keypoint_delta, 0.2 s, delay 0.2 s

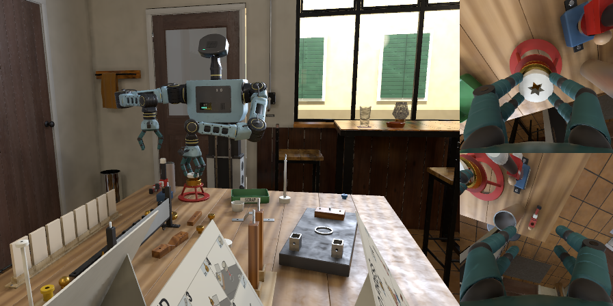R -386 280 1711, 0 100 0, -99 0 -17, 59, tips 19 -38 131, 19 37 131, -19 38 131, -19 -38 131. L -177 395 1625, 0 100 0, -82 0 57, 37, tips 19 26 131, 19 -27 131, -19 -27 131, -19 27 131. Base. Camera 514, 0 18 98, 100 1 0

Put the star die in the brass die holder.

R500500500t500500500i500500500m500500500r500500500 L501512500511500492487500508t500491498i500516496m500515496r500484495 B500500500
